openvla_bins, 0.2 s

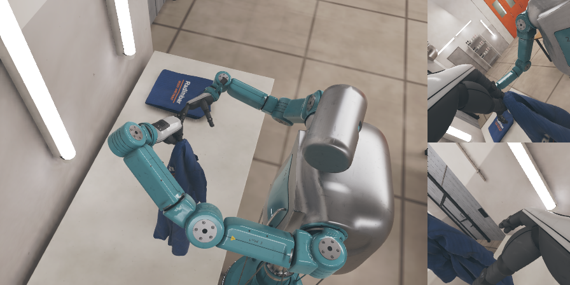R -66 -69 1485, 2 91 -41, -100 0 -5, 96, tips 15 -12 123, 21 106 124, 4 106 125. L -109 -4 1142, 12 38 92, -60 76 -24, 0, tips 14 -47 124, 23 -50 126, 4 -44 124. Base. Camera 1726, 4 -56 -83

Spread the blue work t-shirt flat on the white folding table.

122 136 119 133 122 121 231 128 136 129 128 120 129 128 120 128 128 128 128 128 128 128 0 128 128 128 128 128 128 128 128 128 128 128 128
